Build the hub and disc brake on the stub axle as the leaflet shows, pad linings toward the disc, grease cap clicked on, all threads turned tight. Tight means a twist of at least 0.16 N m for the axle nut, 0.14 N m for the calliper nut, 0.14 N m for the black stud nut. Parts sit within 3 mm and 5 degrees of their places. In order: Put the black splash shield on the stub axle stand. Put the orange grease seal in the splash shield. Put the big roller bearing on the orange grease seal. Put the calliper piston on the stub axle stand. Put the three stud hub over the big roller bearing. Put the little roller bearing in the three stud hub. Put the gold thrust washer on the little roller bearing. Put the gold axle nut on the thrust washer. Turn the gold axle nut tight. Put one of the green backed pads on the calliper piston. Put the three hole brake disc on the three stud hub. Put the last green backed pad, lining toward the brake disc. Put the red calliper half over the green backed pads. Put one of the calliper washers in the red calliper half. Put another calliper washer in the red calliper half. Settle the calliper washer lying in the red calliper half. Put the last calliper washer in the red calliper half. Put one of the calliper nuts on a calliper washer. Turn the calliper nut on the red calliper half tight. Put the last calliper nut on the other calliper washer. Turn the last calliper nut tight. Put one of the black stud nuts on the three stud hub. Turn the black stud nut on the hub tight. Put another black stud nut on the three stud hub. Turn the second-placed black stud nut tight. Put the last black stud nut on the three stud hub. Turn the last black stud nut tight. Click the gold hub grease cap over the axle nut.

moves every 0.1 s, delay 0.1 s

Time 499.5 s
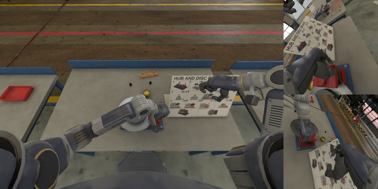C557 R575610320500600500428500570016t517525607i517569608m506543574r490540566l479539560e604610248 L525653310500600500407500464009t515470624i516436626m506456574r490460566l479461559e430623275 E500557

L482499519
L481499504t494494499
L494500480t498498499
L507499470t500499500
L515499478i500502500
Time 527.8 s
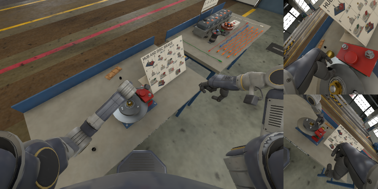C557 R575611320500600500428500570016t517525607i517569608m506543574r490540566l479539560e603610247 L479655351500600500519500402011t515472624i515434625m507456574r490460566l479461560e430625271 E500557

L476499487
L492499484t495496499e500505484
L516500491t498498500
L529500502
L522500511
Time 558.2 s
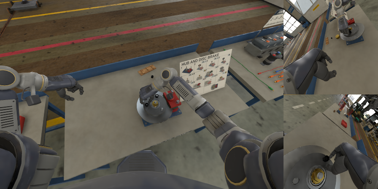C557 R505655334500600500403500474011t515528625i516565625m506543574r490540566l479539559e578613286 L422611319500600500429500429016t515475624i515431625m506457574r490460566l478461559e393609245 E500557

R501500499
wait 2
R496499498
R492499494501500499500
R498499481
R507499471e509511478
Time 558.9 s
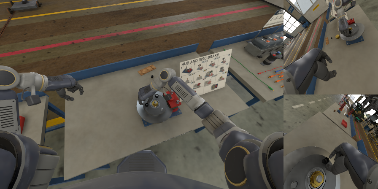C557 R503655333501600501403501474011t515528625i516565625m506543574r490540566l479539559e577613286 L422611319500600500429500429016t515475624i515431625m506457574r490460566l478461559e393609245 E500557

R514500478e510507481
R516499494t504505499
R509500516
R497500529t500501500
R486500521
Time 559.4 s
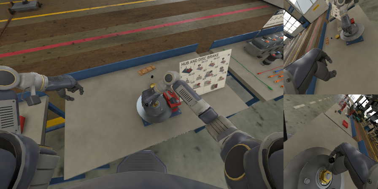C557 R508655331500600500404500474011t515529624i516568626m506543574r490540566l479539559e580615282 L422611319500600501429500429016t515475624i515431625m506457574r490460566l478461559e392609245 E500557

R485500504500500500500t500499500
R494499481
R506498469
R514499477 L502498496
R516499494t504504500
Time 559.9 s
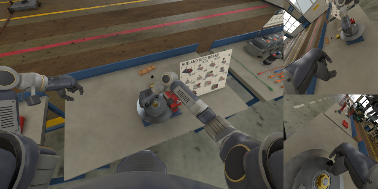C557 R506655327500600500404501474014t513525625i516566625m506543574r490540566l479539559e579616281 L422611319500600500429500429016t515475624i515431625m506457574r490460566l478461559e393609244 E500557

R508500517t501502500e503491513
R496501529e496485527
R486500521
R485499503
R494499480
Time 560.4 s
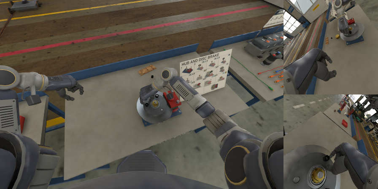C557 R505655334501600500404501474011t515528624i516566625m506543574r490540566l479539559e579613286 L422611319500600500429500429016t515475624i515431625m506457574r490460566l478461559e393609244 E500557

R506499468
R514499477
R516499495
R508500517
R496500529
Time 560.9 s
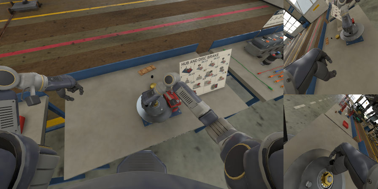C557 R509655328500600501403501474011t515528624i516566625m506543574r490540566l479539559e580617280 L422611319500600501429501429016t515475624i515431625m506457574r490460566l478461559e392609245 E500557

R487500521
R485500503i499497500e495495510
R494499480
R506499469
R514499477
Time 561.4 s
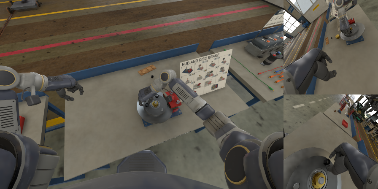C557 R505655330501600501403501474014t511525625i515566626m506543574r490540566l479539559e579614284 L422611319500600500429500429016t515475624i515431625m506457574r490460566l478461559e393609244 E500557

R516499495
R508500517
R496500529
R486500521
R485500503i500496499
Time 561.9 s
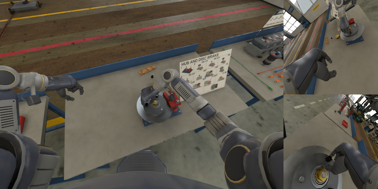C557 R507655334501600500404501474012t515528624i515567626m506543574r490540566l479539559e579614285 L422611319500600500429500429016t515475624i515431625m506457574r490460566l478461559e393609245 E500557

R494499480i500499499
R506499469e509511477
R514499477
R516499494
R508500517
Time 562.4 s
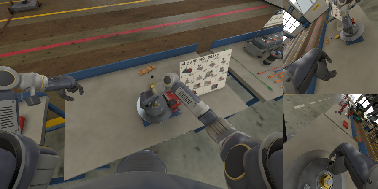C557 R507655327500600501404501474011t515527625i515565625m506543574r490540566l479539559e580616280 L422611319500600500429500429016t515475624i515431625m506457574r490460566l478461559e392609245 E500557

R496500530
R486500521
R485500503
R494499480i500499500
R506499468
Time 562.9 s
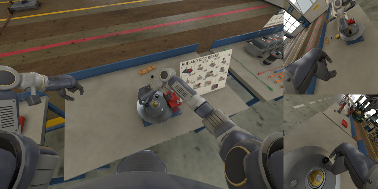C557 R504655333501600500404501474011t515528624i515566625m506543574r490540566l479539559e578613286 L422611319500600500429500429016t515475624i515431625m506457574r490460566l478461559e393609244 E500557

R514499477e510508480
R516499495e509500494
R508500517
R496500529
R487499520
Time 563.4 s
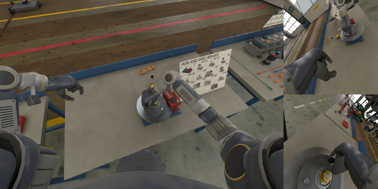C557 R508655331500600500404500473012t515528624i515568626m506543574r490540566l479539559e581615282 L422611319500600500429500429016t515475624i515431625m506457574r490460566l478461559e392609246 E500557

R485500503
R493500480
R506499468
R515498477
R516499495
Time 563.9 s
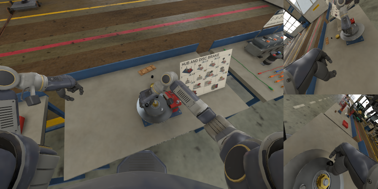C557 R506655326500600500404501474014t513526625i515566625m506543574r490540566l479539559e579616281 L422611319500600500429500429016t515475624i515431625m506457574r490460566l478461559e393609244 E500557

R508500517e502490513
R496501529e496484527
R487500520
R485499503
R493499481
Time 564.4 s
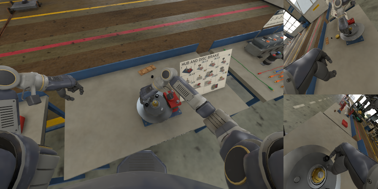C557 R505655334501600500404501474011t515528624i515566625m506543574r490540566l479539559e579612286 L422611319500600500429500429016t515475624i515431625m506457574r490460566l478461559e393609244 E500557

R506499468
R515499476
R516499494
R508500517
R496501530
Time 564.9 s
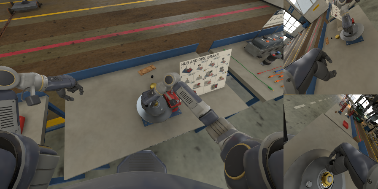C557 R509655328500600501404501474011t515528624i515566625m506543574r490540566l479539559e581616280 L422611319500600501429501429016t515475624i515431625m506457574r490460566l478461559e392609245 E500557

R486500521
R485499503
R494499480
R506499468e509511477
R515499476
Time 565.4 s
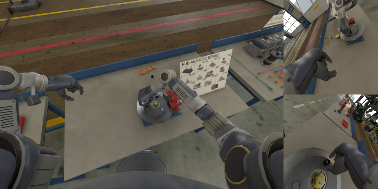C557 R505655330501600501403501474015t511525625i515566625m506543574r490540566l479539559e578614284 L422611319500600500429500429016t515475624i515431625m506457574r490460566l478461559e393609244 E500557

R516499494
R504500516
R490501528
R489500521
R495499507
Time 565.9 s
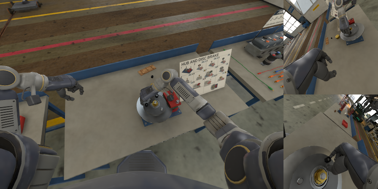C557 R506655334501600500404501474011t515528624i515566625m506543574r490540566l479539559e579613285 L422611319500600500429500429016t515475624i515431625m506457574r490460566l478461559e393609245 E500557

hold
hold
hold
hold
R496500498
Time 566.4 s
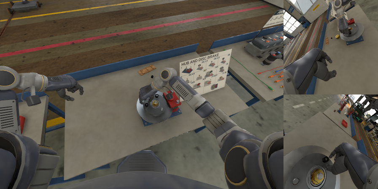C557 R505655335501600500404501474011t515528624i515566625m506543574r490540566l479539559e578613287 L422611319500600500429500429016t515475624i515431625m506457574r490460566l478461559e393609245 E500557

R493500494
R499500481
R508499470
R514499477e510508480
R516499494t505505499e509500493
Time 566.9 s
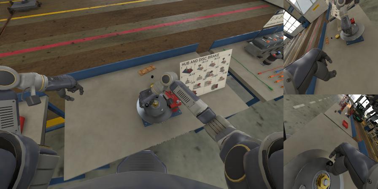C557 R505655326500600500404500474014t513525625i515566625m506543574r490540566l479539559e579616281 L422611319500600500429500429016t515475624i515431625m506457574r490460566l478461559e393609244 E500557

R509500517t501502500
R496500529
R486499520
R485500503
R494500480
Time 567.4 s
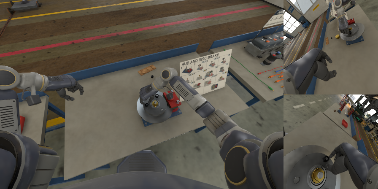C557 R505655334501600500404501474011t515529625i515566625m506543574r490540566l479539559e579612286 L422611319500600500429500429016t515475624i515431625m506457574r490460566l478461559e393609244 E500557

R506499468
R514498476t503501500
R516499494t505505499
R508500517t501502499
R496500530e496485527
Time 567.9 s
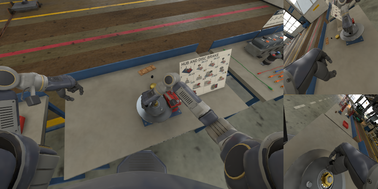C557 R509655328500600501404501474011t515528624i515566625m506543574r490540566l479539559e580617280 L422611319500600501429501429016t515475624i515431625m506457574r490460566l478461559e392609245 E500557

R486500520t500499500e493488523
R485500503
R494499480
R506499468
R514499476t503502500
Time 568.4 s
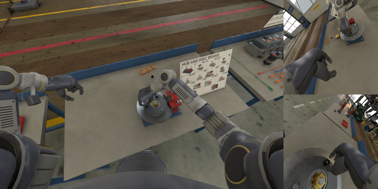C557 R505655329501600501403501474015t511524624i515566625m506543574r490540566l479539559e579614284 L422611319500600500429500429016t515475624i515431625m506457574r490460566l478461559e393609244 E500557

R516499495t504505500
R508500517t501502500
R496500529
R487500520
R485499503
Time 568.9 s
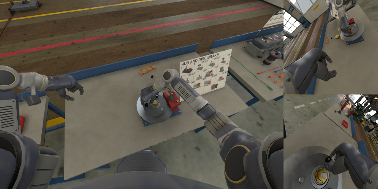C557 R507655334501600500404501474012t516528624i515567625m506543574r490540566l479539559e579614285 L422611319500600500429500429016t515475624i515431625m506457574r490460566l478461559e393609245 E500557

R494499480e503505491
R506499468
R514499476
R516499495
R508500517
